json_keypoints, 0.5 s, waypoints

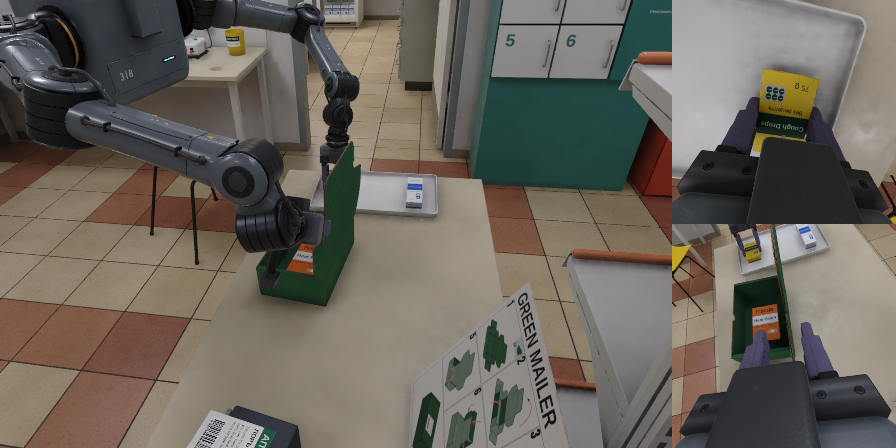R 615 -200 244, -14 81 -57, 99 16 0, 40. L 422 279 23, 7 -24 -97, -96 -28 0, 57. Base. Camera 963 -779 722, -38 72 -58, 90 44 -3
{"right": {"points": [631.1, -297.1, 312.4, 585.2, -204.8, 244.0, 644.6, -195.0, 243.7]}, "left": {"points": [413.9, 308.3, 138.6, 385.1, 268.1, 22.7, 458.9, 289.9, 22.3]}, "base": [0.0, 0.0, 0.000]}

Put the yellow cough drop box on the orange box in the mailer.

{"right": {"points": [631.2, -297.0, 312.3, 585.2, -204.7, 243.9, 644.7, -194.9, 243.7]}, "left": {"points": [420.5, 291.7, 192.3, 393.9, 252.1, 76.3, 463.9, 271.6, 76.4]}}
